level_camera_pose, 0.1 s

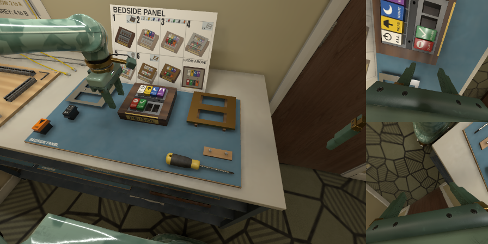R 383 310 145, -1 100 0, -82 -1 58, 110. L -229 382 402, 0 100 0, -19 0 -98, 56. Base. Head 12 52. Camera 474, 0 79 62, 100 0 0
R596577286499600500418499558110 L443596350500600500481500402056 B500500500 E500500

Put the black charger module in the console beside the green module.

L430596350
